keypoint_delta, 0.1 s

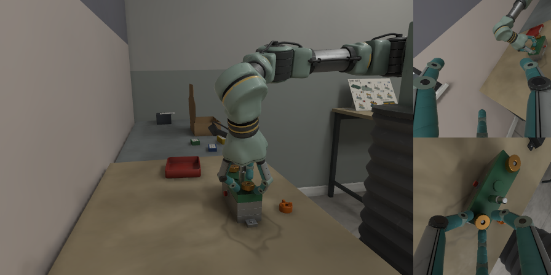R 89 246 580, 12 92 38, 96 -20 18, 38, tips 0 -27 146, 23 14 146, -23 14 146. L 272 12 213, -89 11 44, 46 21 86, 142, tips 0 82 147, 71 -41 147, -71 -41 147. Base. Camera 337, 0 23 97, 100 2 0

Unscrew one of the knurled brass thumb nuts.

R482499523537504494535507418t500500500i500500500m500500501 L500500500500500500500500500 B500500500
